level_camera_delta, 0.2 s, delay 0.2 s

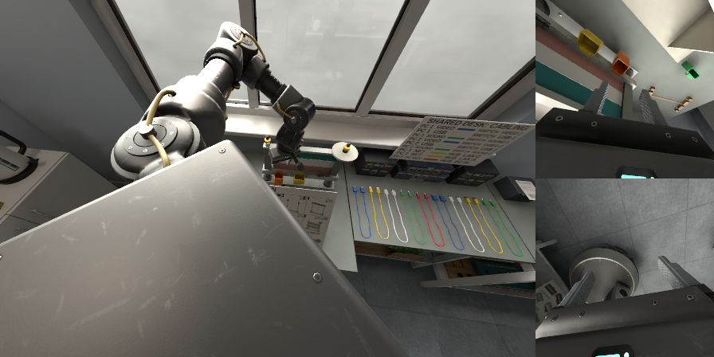R 239 957 -393, 0 100 0, -17 -1 -99, 110. L 56 606 477, -7 97 22, -94 0 -33, 55. Base. Head 55 57. Camera 1611, 0 83 55, 100 0 0

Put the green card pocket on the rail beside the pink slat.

R500500500 L500485473494465497500 B500500500
